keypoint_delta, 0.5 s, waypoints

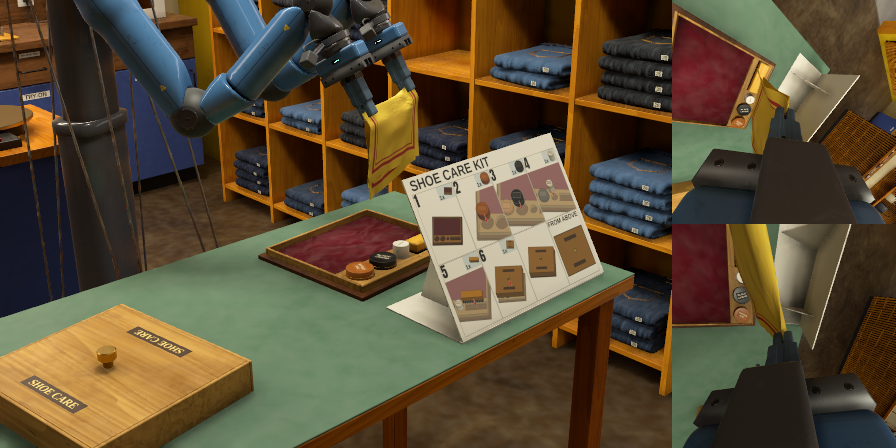R 48 417 1634, 44 88 -20, 80 -48 -37, 3. L 134 416 1823, 44 88 -20, 80 -48 -37, 3. Base. Camera 767, -1 37 93, 100 3 0

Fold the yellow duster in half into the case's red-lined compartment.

R483554518490503491495499483 L505554506495498483491502492 B500500500
